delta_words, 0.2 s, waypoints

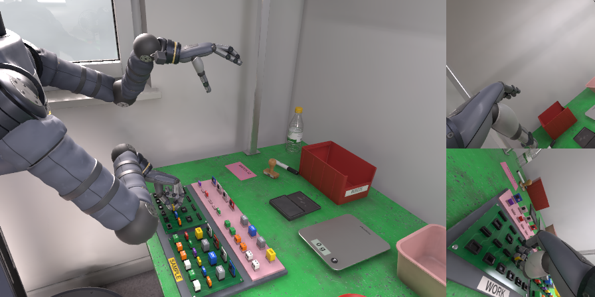R -142 633 805, 25 89 -37, 92 -11 37, 0, tips 12 42 123, 24 53 125, 7 56 125, -10 43 56, -22 42 51. L 6 229 902, 66 74 13, -73 67 -15, 96, tips 15 12 123, 21 -106 124, 4 -106 125, -13 -107 122, -28 -104 102. Base. Camera 1421, 1 46 89, 100 -3 0

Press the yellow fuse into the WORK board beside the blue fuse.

R left 2 down 15 near 4 tipnear 1 tipleft 1t510541474i494478488m497476485r500500500l501499501 L right 2 down 1 tipaway 0
